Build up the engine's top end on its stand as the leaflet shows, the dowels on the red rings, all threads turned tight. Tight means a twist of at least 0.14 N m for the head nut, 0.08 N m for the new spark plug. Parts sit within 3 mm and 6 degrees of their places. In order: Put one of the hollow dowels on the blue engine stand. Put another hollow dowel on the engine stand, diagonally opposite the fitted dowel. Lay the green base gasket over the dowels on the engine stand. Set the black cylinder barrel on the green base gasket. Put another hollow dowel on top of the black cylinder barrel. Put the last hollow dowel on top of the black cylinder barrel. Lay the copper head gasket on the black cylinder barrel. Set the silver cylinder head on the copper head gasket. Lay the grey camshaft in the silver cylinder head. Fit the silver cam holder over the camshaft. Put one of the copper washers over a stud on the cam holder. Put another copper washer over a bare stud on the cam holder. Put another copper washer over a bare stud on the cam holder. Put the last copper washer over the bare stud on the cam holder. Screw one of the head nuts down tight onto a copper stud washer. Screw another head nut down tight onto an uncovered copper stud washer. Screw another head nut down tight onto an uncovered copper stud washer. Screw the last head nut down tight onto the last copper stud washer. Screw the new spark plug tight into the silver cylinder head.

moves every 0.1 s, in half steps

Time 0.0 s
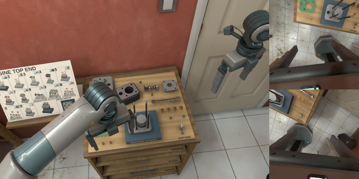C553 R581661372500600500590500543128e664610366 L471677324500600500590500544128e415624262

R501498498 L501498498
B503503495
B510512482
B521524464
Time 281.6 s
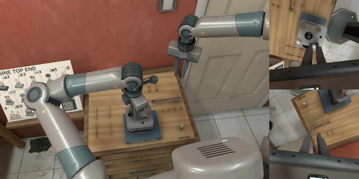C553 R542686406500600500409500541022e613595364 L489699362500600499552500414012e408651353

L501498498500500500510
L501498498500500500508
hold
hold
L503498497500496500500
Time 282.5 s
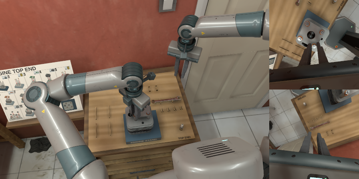C553 R542686406500600500409500541022e613595364 L490699362500600499576499435020e408649352

L500498497502352501500
L500498497500350500500e495466488
L501498498500348500500
L501498498500348500500
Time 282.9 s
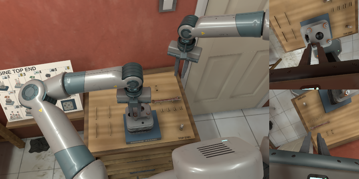C553 R542686406500600500409500541022e613595364 L490699362500600500600500508020e407643350

L501498498500348500500e496468489
L501498498500348500500
L501498498500348500500
L501498498500348500500e497466487
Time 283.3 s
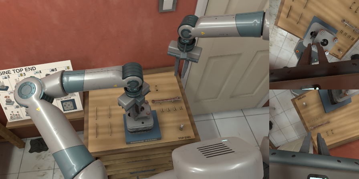C553 R542686406500600500409500541022e613595364 L490699362500600500563500578020e407638349

L500498497500348500500
L501498498500348500500
L500498497502348501500e502464488
L501498498502348501500
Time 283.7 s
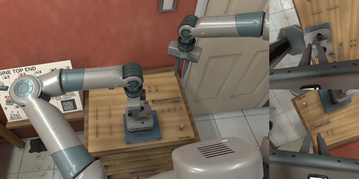C553 R542686406500600500409500541022e613595364 L490699362500600500488500599020e406633347

L501498498502348501500
L501498498501348498500e502464486
L501498498501346498500
L500496497501346498500
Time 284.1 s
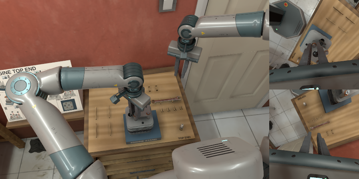C553 R542686406500600500409500541022e613595364 L490699362500600500420500560020e407627345

L500498497500348500500e506462487
L500498497500348500500
L501498498500348500500
L501498498500348500500e513460487
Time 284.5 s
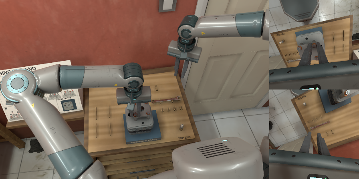C553 R542686406500600500409500541022e613595364 L489699362500600500401500483020e408621343

L501498498500348500500
L501498498500352500500
L500498497500388500500
L500498497500432500500
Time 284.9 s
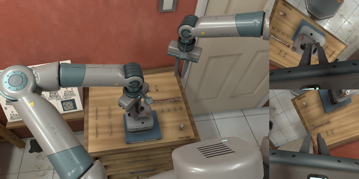C553 R542686406500600500409500541022e613595364 L490699362500600500440500420020e409615340

hold
L501498498500490500480
hold
hold
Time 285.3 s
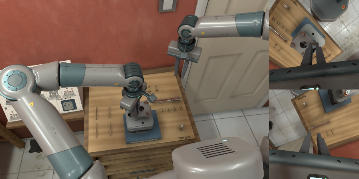C553 R542686406500600500409500541022e613595364 L489699362500600500451500413012e410614340

hold
L501498498500504500500
L501498498500540500500e501508506
L501498498500584500500
L501498498500622500500
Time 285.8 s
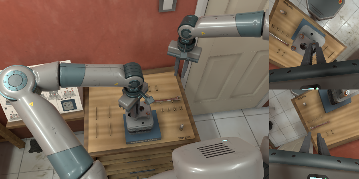C553 R542686406500600500409500541022e613595364 L489699362500600500432500427012e409615340

L501498498500640500500
L501498498500648500500e492542516
L503498497500650500500
L503498497500652500500
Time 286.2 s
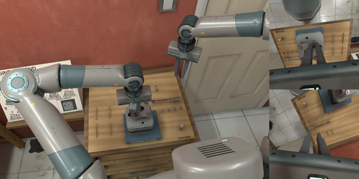C553 R542686406500600500409500541022e613595364 L490699362500600500400500495012e408621343

L501498498500652500500
L501498498500652500500e493542515
L501498498500652500500
L501498498500652500500
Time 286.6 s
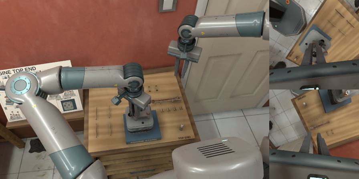C553 R542686406500600500409500541022e613595364 L490699362500600500427500569012e407627345

L501498498500652500500e497538513
L501498498500652500500
L501498498500652500500
L501498498500652500500e495540512
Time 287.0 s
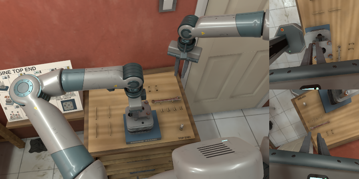C553 R542686406500600500409500541022e613595364 L490699362500600500499500600012e407633347

L501498498498652499500
L501498498498652499500e501536511
L501498498500652500500
L501498498500652500500
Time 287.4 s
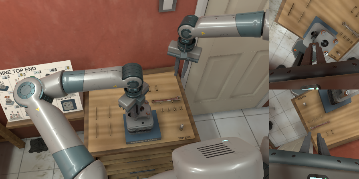C553 R542686406500600500409500541022e613595364 L490699362500600500571500570012e406639349

L501498498500652500500e501536511
L501498498500652500500
L501498498500652500500
L501498498500652500500e502534510
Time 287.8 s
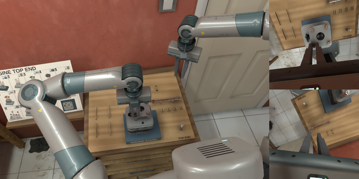C553 R542686406500600500409500541022e613595364 L490699362500600500600500497012e407644350

L501498498500652500500
L501498498500652500500
L501498498500648500500e507536511
L501498498500612500500
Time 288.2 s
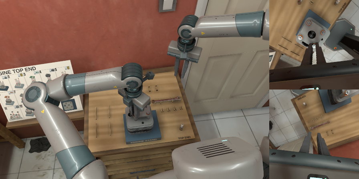C553 R542686406500600500409500541022e613595364 L489699362500600500568500427012e408649352

L501498498500568500500
hold
L501498498500512500500
hold
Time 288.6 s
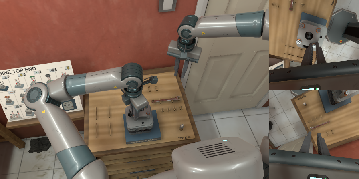C553 R542686406500600500409500541022e613595364 L489699362500600500552500415012e408651353

hold
hold
L501498498500500500510
L501498498500500500508
hold
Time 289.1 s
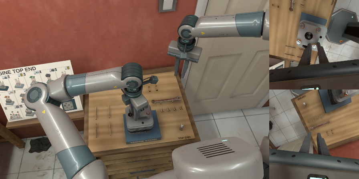C553 R542686406500600500409500541022e613595364 L489699362500600500551500414020e408651353

hold
L503498497500494500500
L503498497500460500500
L501498498500416500500e497482495
L501498498500378500500
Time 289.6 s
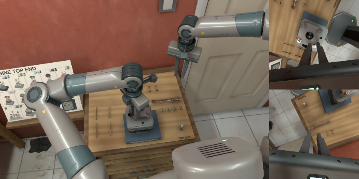C553 R542686406500600500409500541022e613595364 L490699362500600500564500423020e408650353

L501498498500358500500
L500498497500352500500e492468488
L500498497500350500500
L500498497500348500500
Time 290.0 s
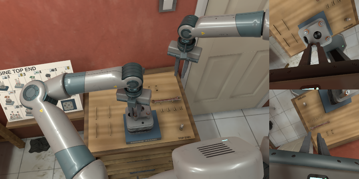C553 R542686406500600500409500541022e613595364 L490699362500600500598500479020e407645351

L501498498500348500500e496466489
L501498498500348500500
L501498498500348500500
L501498498500348500500e499466489
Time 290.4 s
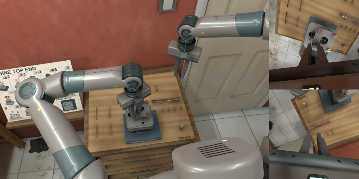C553 R542686406500600500409500541022e613595364 L490699362500600500577500564020e407640349

L501498498500348500500
L501498498500348500500
L501498498501348498500e500466487
L500498497500348500500
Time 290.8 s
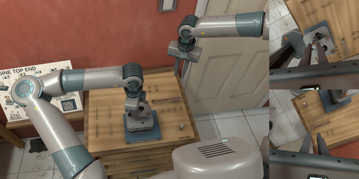C553 R542686406500600500409500541022e613595364 L490699362500600500508500600020e406634347

L500498497500348500500
L501498496500348500500e503462487
L501498498502348501500
L501498498502348501500
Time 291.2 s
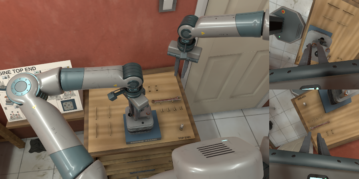C553 R542686406500600500409500541022e613595364 L490699362500600500433500575020e407628345

L501498498502348501500
L501498498500348500500e506462487
L500498497500348500500
L501498498501346498500
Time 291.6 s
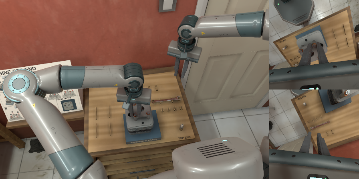C553 R542686406500600500409500541022e613595364 L490699362500600500400500504020e408622343

L501498498502346501500
L501498498500348500500e512460486
L501498498500352500500
L500498497500388500500
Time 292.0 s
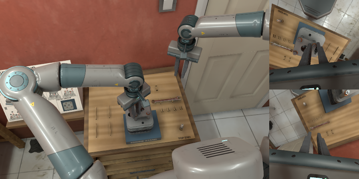C553 R542686406500600500409500541022e613595364 L490699362500600500428500431020e409616341

hold
L500498497500470500500
L501498498500490500480
hold
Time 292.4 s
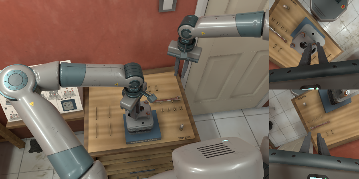C553 R542686406500600500409500541022e613595364 L490699362500600500451500413017e410614340

L501498498
hold
L501498498500504500500
L501498498500540500500
L501498498500584500500
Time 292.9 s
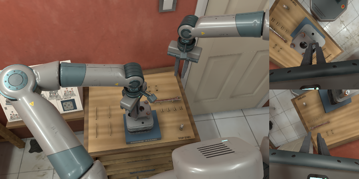C553 R542686406500600500409500541022e613595364 L489699362500600500448500415012e410614340

L501498498500622500500e490536515
L501498498500642500500
L501498498500650500500
L501498498500652500500e489546517
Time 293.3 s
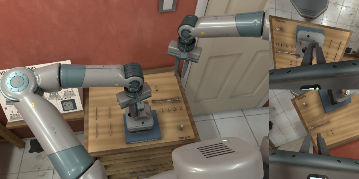C553 R542686406500600500409500541022e613595364 L490699362500600500406500466012e408620343

L501498498500654500500
L501498498500654500500e491540514
L501498498500654500500
L501498498500654500500
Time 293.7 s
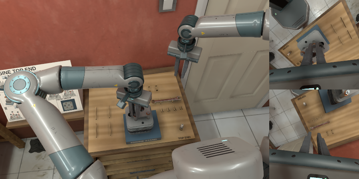C553 R542686406500600500409500541022e613595364 L490699362500600500411500545012e407626345

L501498498500654500500e494540513
L501498498500654500500
L501498498500654500500
L501498498500654500500e495540512
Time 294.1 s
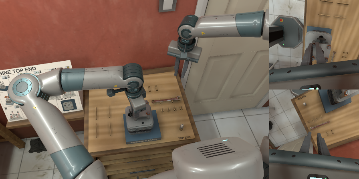C553 R542686406500600500409500541022e613595364 L490699362500600500472500596012e407632347

L501498498500654500500
L501498498500654500500
L501498498500654500500e501536511
L501498498500654500500
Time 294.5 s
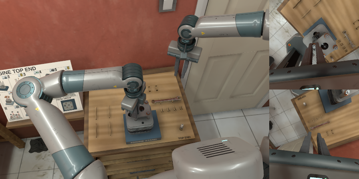C553 R542686406500600500409500541022e613595364 L490700362500600500541500591012e406638348

L501498498500652500500
L501498498500652500500e504534511
L501498498500654500500
L501498498500650500500
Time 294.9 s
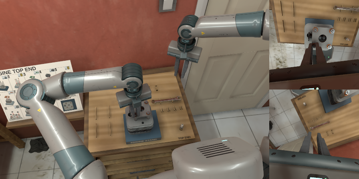C553 R542686406500600500409500541022e613595364 L490700362500600500597500523012e407643350

L501498498500614500500
hold
L501498498500532500500
hold
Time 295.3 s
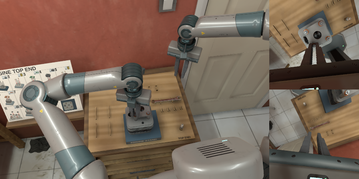C553 R542686406500600500409500541022e613595364 L489700362500600500597500476012e407647351

hold
hold
R503510487500482500500 L501498498500504500510
R505522475500460500500
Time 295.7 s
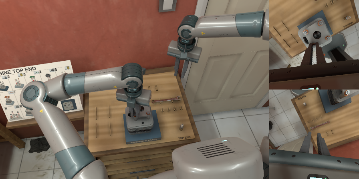C553 R542686406500600500408500540022e613595364 L490700362500600500597500474018e407647351

R506542458500430500500
R509556445500406500500 L500496497500500500500
R511566434500388500500e536548525 L498478499500496500500
R511574428500378500500e536552525 L490456502500488500500
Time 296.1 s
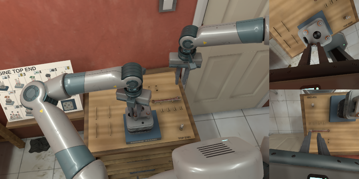C553 R543694399501600500400501498022e617600367 L489699362500600500596499474022e407646351

R510574425499374502500e535556527 L465446517500462500500
R510576425499372502500e528560529 L435450531500434500500
R510576425499372502500e525562529 L406462547500406500500
R510576425500372500500e522562529 L389474555500390500500
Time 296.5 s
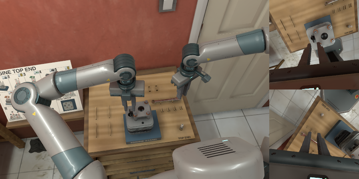C553 R545706388500600500423500436022e622608371 L482692366501600500600499501022e401642345

R510578425500372500500e515562528 L380482559500380500500
R510578425500372500500e510562529 L376484561500378503500
R510576425499374502500e505560528 L376486561500376503500
R511572428499378502500e504560527 L376486561500376503500
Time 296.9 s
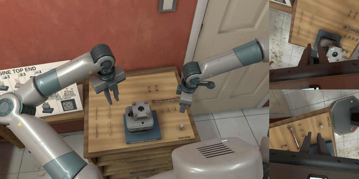C553 R546718376500600500480501402022e624617375 L463689375501600499580500560022e392641335

R510562438499394502500e499550523 L376488561502376501500
R508550450500416500500 L379488561502378501500
R507532467498446499500 L380488559502380501500
R503516481498470499500 L389486555502388501500e483494473
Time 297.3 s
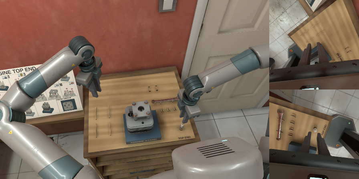C553 R547727368500600500530500404022e624624378 L444688385501600499526500596022e386641327

L406488547502404501500
L428490536502426501500
R503498497 L456494521502454501500
L478496510502476501500
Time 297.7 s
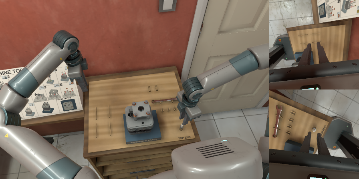C553 R547728367500600500535499406022e623624378 L431686391501600500482501598022e384641324

L492496504
hold
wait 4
R503500500
R506500499 L505496497
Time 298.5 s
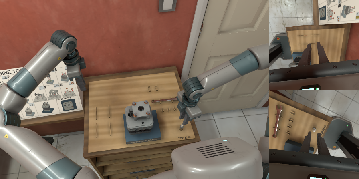C553 R547728367500600500535499406022e623624378 L430686392501600500478500597022e384641324

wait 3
R501498498
L501498498
hold
R501502498502494501500
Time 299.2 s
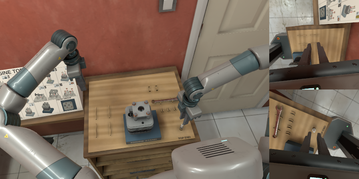C553 R548728368500600500535499406022e624625378 L430686392501600500478500597022e384641324

R501510498502482501500
R503526497502476501500
R501546498502476501500
R501554498502482501500
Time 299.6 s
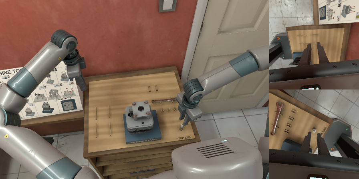C553 R548730368500600500542500409022e624627379 L430686392501600500478500597022e384641324

R501552498
R501536498
hold
R503508497
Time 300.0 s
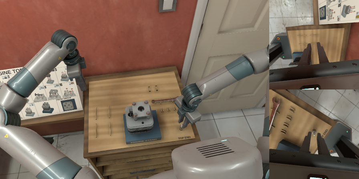C553 R548738368500600501548501412022e623632381 L430686392501600500478500597022e384641324

hold
R501500498500500500478
hold
hold
